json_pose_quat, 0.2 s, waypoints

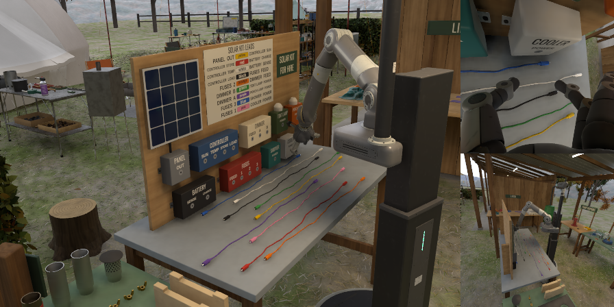R 693 -189 90, 49 -32 -81, 10 -90 42, 70, tips 0 -48 175, 30 123 159, 0 46 177, -30 123 159. Base. Camera -923 1365 851, 78 -53 -33, -57 -82 -4
{"arm": {"position": [0.693, -0.189, 0.090], "rotation": [0.198, 0.945, 0.104, 0.237], "gripper": 0.070, "thumb": [0.000, -0.048, 0.175], "index": [0.030, 0.123, 0.159], "middle": [0.000, 0.046, 0.177], "ring": [-0.030, 0.123, 0.159]}, "base": [0.000, 0.000, 0.000]}

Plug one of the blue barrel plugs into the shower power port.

{"arm": {"position": [0.702, -0.195, 0.086], "rotation": [0.181, 0.941, 0.082, 0.275], "thumb": [0.000, -0.047, 0.174], "index": [0.030, 0.125, 0.157], "ring": [-0.030, 0.125, 0.157]}}
